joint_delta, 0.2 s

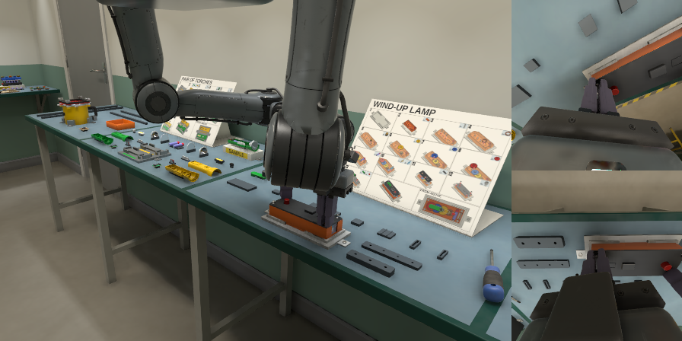R joints -10 2 -39 98 70 -85 139, 287 -101 858, 0 0 -100, -17 99 0, 8. L joints 3 3 -25 87 -70 -86 -125, 337 59 860, 0 0 -100, -65 -76 0, 8. Torso joints 608. Base. Camera -362 -514 1245, 67 66 -34, 70 -71 0

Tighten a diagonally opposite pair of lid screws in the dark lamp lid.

R500500500500500500500515 L500500500500500500501515
